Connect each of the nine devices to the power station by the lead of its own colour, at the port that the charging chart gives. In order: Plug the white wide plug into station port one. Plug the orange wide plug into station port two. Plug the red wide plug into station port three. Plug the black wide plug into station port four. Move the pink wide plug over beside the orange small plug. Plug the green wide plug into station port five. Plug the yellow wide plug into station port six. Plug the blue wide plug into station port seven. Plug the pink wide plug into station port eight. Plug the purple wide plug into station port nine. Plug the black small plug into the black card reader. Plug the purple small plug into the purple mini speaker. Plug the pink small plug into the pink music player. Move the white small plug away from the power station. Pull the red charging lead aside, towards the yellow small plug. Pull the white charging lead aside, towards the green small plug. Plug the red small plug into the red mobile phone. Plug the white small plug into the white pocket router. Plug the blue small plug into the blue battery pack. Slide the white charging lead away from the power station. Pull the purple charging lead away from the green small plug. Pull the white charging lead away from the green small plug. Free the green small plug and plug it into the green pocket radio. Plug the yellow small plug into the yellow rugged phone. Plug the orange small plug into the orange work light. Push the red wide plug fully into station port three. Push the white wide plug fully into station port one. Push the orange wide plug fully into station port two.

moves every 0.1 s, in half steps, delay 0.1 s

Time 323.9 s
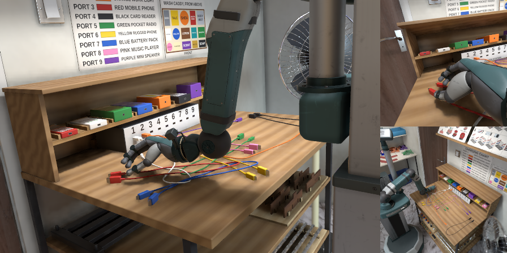C515 R451576444416553485467474591026t515526625i524567625m506567625e531475415

R469526493500496500500
R480520497
R488512499
R496508499
hold
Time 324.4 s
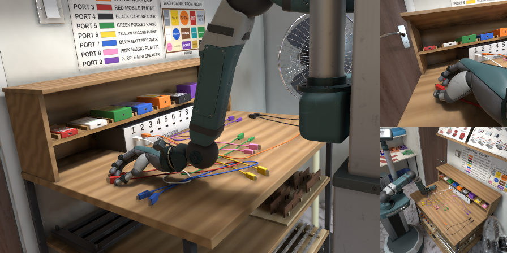C515 R446580443417553483466474590025t516527624i524567625m506567625e529480414

R498504500
Rt498505500i500495500m500496500
Rt498505500
Ri500494500m500496500
Rt499504500i500494500m500495500
Rt499504500i500494500
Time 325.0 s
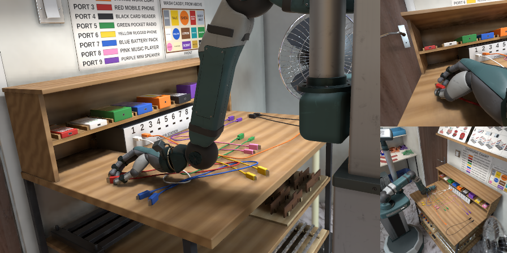C515 R446580443417553483466474590015t516532624i524562626m507564625e529480414

Rt499504500i500494500m500495500
Rt499500500i500499499m500495500
Rm500495500
Ri499500499m500495500
Rm500495500
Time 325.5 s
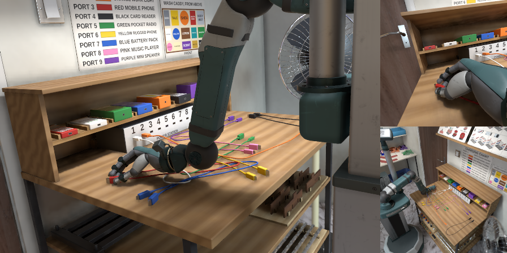C515 R446581443417553483466474590009t516534625i524559626m507557625e529480414

Rm500494500
Rt500505499i500498500m499498499
Rt501512496i499495498m499495496
Rt502519493i499492497m498493495
R502498499m499491495
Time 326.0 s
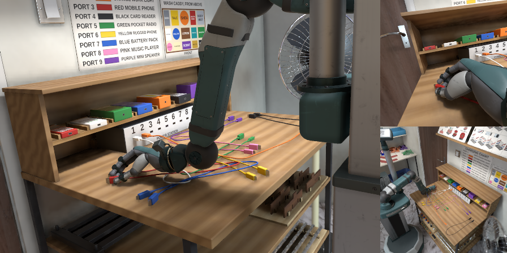C515 R446580443417553483466474590005t516537624i524557625m507556626e529480414

R502474499t501515495m499490495
R502450500
R500458500t499511496
Rt498507498i499497499m499492496
hold
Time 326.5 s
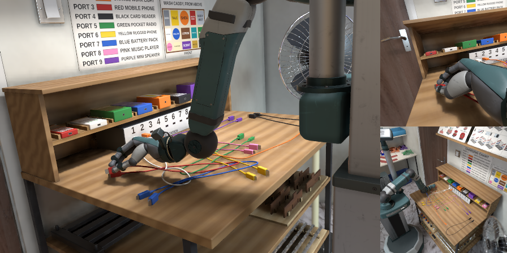C515 R446573443417553483466474590001t517539623i524555624m506556625e531474413

Ri499498499
R500498498m500492496
hold
R500498498
R500498498
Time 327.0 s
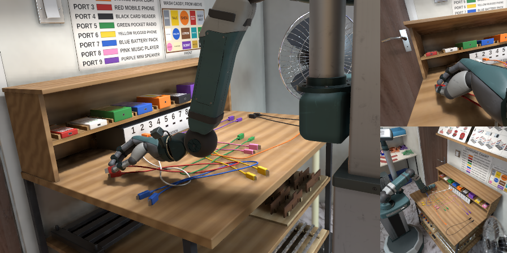C515 R446573443417553483466474590002t516538624i523555624m506555625e531474413

hold
R500498500500500500500
hold
R500500500
R500492500
R500478500t498509497
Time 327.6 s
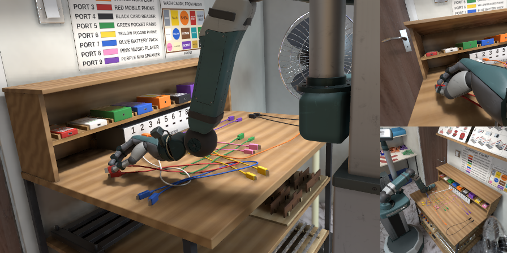C515 R446573443417553483465474590002t516538624i523555624m506555625e531473413

R500466500
R500464498
R500472498
hold
R500496500
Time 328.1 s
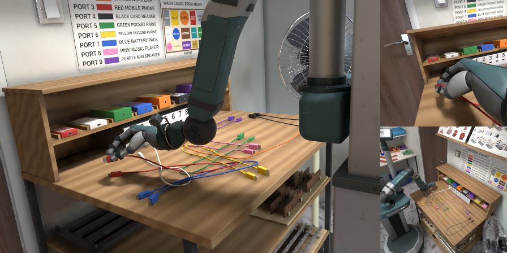C515 R446566443417553483465474590002t516538624i523555624m506555625e533467412

hold
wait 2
Rt497509497i500499500 B508500500
B523500499
B537500499
B540500499
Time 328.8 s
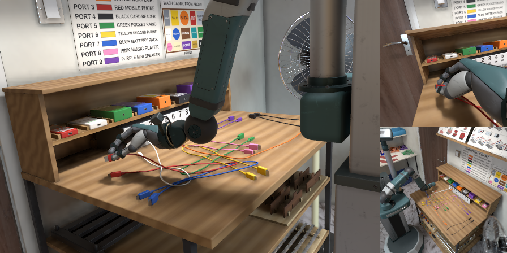C515 R449566447417553483465474590002t516538624i524555624m506555625e538467419

B532500499
B517500499
hold
hold
hold
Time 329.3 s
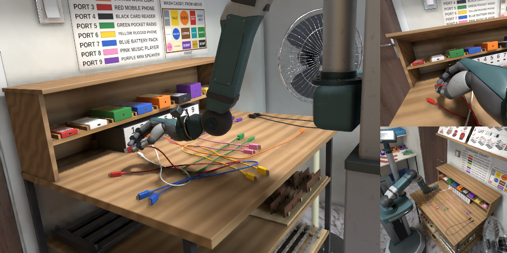C515 R456566457417553483466474590002t516538624i524555624m506555625e543467426

hold
hold
hold
R506490518489506504500
R511482540474514506500
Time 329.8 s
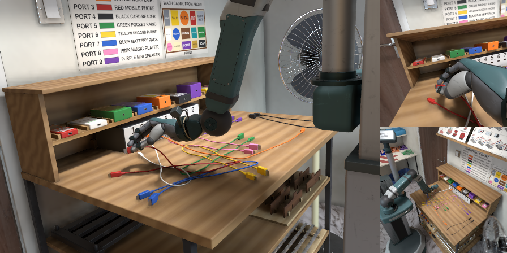C515 R456566457417553483466474590002t516538624i524555624m506555625e543467426

R518478564458524511500
R524480582449530515500t496509497m500491496
R528486591444534518500t496510496m500491495
R530496591444536518500t497511496i499498500m499490495
R532502590446536520500t498513495i499498499m499489494
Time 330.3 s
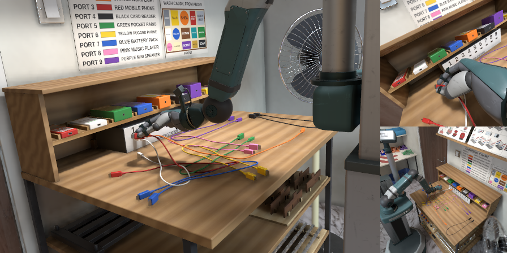C515 R461561473408537485487507599002t515538624i524555624m507556625e548463432

R534508590446538520500t498514494i499497499
R534516590448538521500t498515494m499487493
R535520588447540523500i499496499m499487494
R537528587449540523500
R536536584454540522500
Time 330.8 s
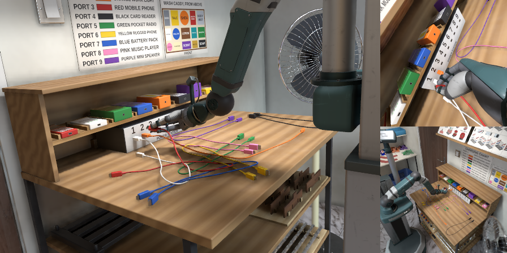C515 R469563499401514508515558580002t515538623i523554624m507556625e553467442

R522540575463532518500m498489494
R506538563472524514500
R491528545486514507500m498487493
R485516527
R491506514500500500500t498512496i500499500m500488494
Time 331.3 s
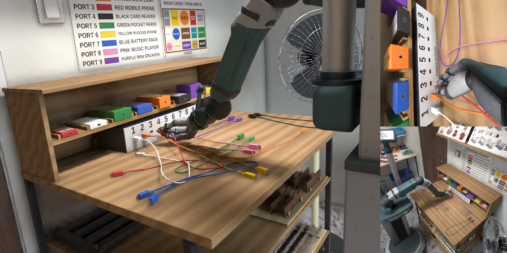C515 R471572514404506527521578559001t515538623i523554624m506556626e553476446

Rt498509497i501500500m500489494
hold
Rm498490495
Ri499500500
hold
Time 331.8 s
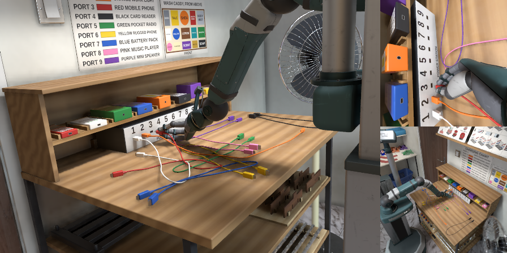C515 R470572516404506527521578559002t515537624i524554624m507555626e553478447

R500500500500500500500
hold
hold
hold
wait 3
R493498513503498497500
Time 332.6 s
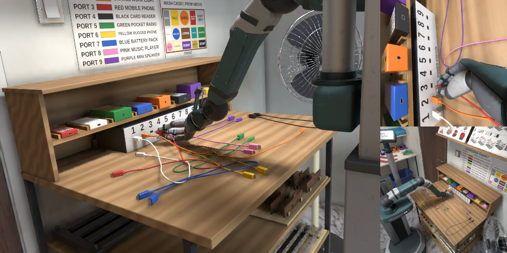C515 R470572516404506527521578559002t515537624i523555625m505555626e553478447

R486498525506496493500
R489498520506496493500
R496498507
hold
hold
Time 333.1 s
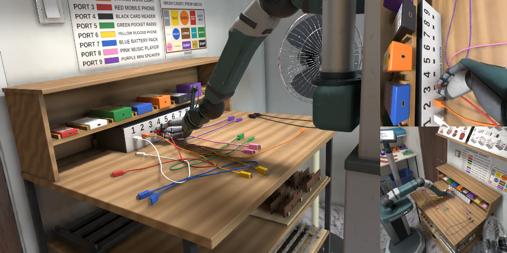C515 R468572519404509525523575562002t515537624i523555625m505555626e553481448

hold
R498502501
R495502503
R495502503
R495502503
R495502503
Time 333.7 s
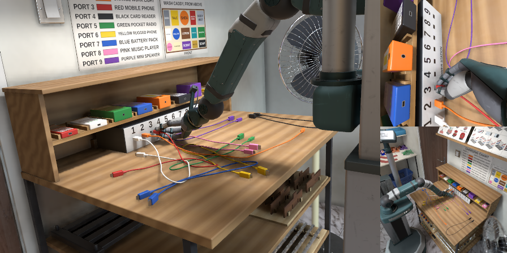C515 R467573520404509525523575562002t515537624i523555625m505555626e553482448

R495500505
hold
Rt498511496m500489494
Rt499513496i500499500m500488494
Rt499515495i500498499m500488493
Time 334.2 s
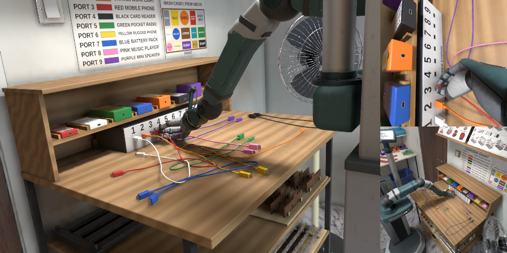C515 R466573521404509525523575562002t514537624i523555625m506555625e553483448

R498498501t499516494i500497499m499487493
hold
R496498501497502503500t500521491i499495498m498485492
R494500501492506508500t500521491m499484491
R491500502497502503500t503522491i498493497m501487494
